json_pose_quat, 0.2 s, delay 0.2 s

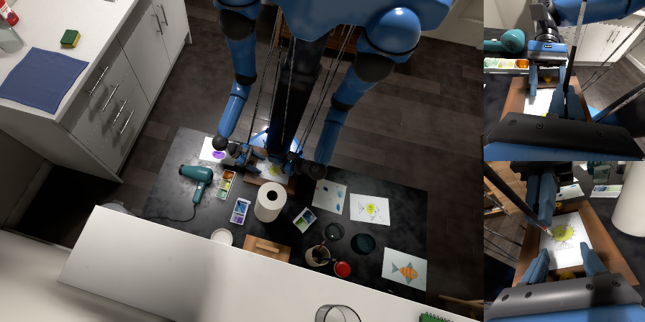R 257 -22 38, -7 87 -49, 100 8 0, 60. L 228 19 93, -14 -89 -44, -99 15 0, 8. Base. Camera 773 73 1244, -38 -14 -91, -38 93 2
{"right": {"position": [0.257, -0.022, 0.038], "rotation": [0.369, -0.587, -0.634, -0.342], "gripper": 0.060}, "left": {"position": [0.228, 0.019, 0.093], "rotation": [0.400, 0.552, -0.646, 0.345], "gripper": 0.008}, "base": [0.000, 0.000, 0.000]}

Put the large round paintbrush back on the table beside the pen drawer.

{"right": {"position": [0.257, -0.022, 0.034], "rotation": [0.366, -0.590, -0.635, -0.338]}, "left": {"position": [0.225, 0.038, 0.093], "rotation": [0.400, 0.553, -0.645, 0.345], "gripper": 0.000}}
